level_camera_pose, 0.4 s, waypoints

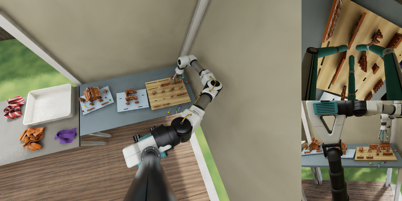R 278 1066 662, 0 100 0, 13 0 -99, 23, tips 0 -18 199, 16 9 199, -16 9 199. Base. Camera 1185, 0 93 36, 100 0 0
R569766415500600500513500401023t500500500i500500500m500500500 B500500500

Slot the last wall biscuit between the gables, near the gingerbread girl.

R579773419500600500523500403023m500500499
